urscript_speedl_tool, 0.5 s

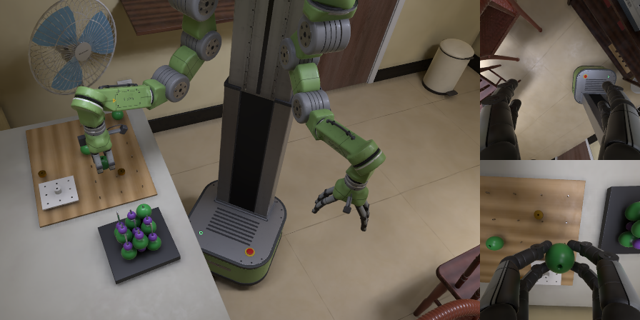R -348 1017 878, -1 100 0, 46 1 -89, 22, tips 19 -19 146, 18 19 146, -18 19 145, -18 -19 145. L 385 1006 719, 0 100 0, -93 0 37, 126, tips 18 74 147, 18 -74 147, -18 -74 147, -18 74 147. Base. Camera 1993, 6 74 67, 100 -8 0

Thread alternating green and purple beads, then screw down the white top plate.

speedl(in_tool([0.054, 0.248, -0.066, 0.00, -0.01, 0.02]), a=5) # right
rq_move(240) # right
set_thumb([0.000, 0.000, 0.000]) # right
set_index([0.000, 0.000, 0.000]) # right
set_middle([0.000, 0.000, 0.000]) # right
set_ring([0.000, 0.000, 0.000]) # right
speedl(in_tool([0.000, 0.000, 0.000, 0.00, 0.00, 0.00]), a=5) # left
rq_move(0) # left
set_thumb([0.000, 0.000, 0.000]) # left
set_index([0.000, 0.000, 0.000]) # left
set_middle([0.000, 0.000, 0.000]) # left
set_ring([0.000, 0.000, 0.000]) # left
set_base([0.000, 0.000, 0.000])
